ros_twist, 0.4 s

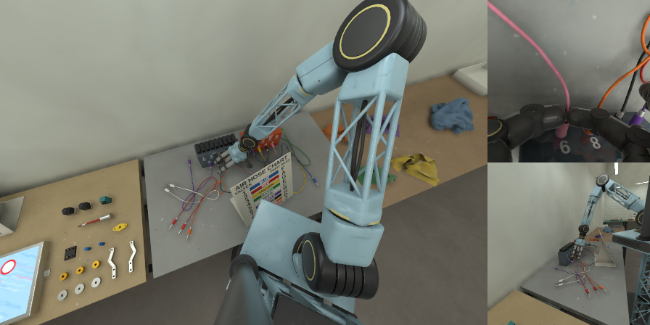R 374 462 37, -11 34 -93, -78 56 29, 0, tips 0 -16 159, 30 95 176, 0 8 160, -30 94 176. Camera -1 229 866, 42 19 -89, 40 -92 0

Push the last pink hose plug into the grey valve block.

twist: {linear: {x: -0.001, y: 0.000, z: 0.000}, angular: {x: 0.00, y: 0.00, z: 0.00}}
gripper: {position: 0.006}
thumb: {thumb_x: 0.000, thumb_y: -0.027, thumb_z: 0.012}
index: {index_x: 0.000, index_y: 0.005, index_z: -0.003}
middle: {middle_x: 0.000, middle_y: 0.033, middle_z: 0.014}
ring: {ring_x: 0.000, ring_y: 0.005, ring_z: -0.002}
